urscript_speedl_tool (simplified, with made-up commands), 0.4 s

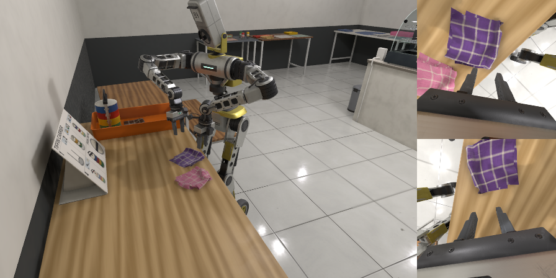R -163 649 1287, 6 99 -11, -64 -5 -77, 43. L -35 675 1187, -12 99 4, 62 4 78, 41. Base. Camera 760, 0 48 88, 100 0 0

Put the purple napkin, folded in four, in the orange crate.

right: speedl(in_tool([0.102, -0.012, 0.132, 0.00, 0.02, -0.03]), a=5)
right: rq_move(156)
left: speedl(in_tool([0.007, 0.003, 0.074, 0.00, 0.00, 0.00]), a=5)
left: rq_move(161)
set_base([0.000, 0.000, 0.000])
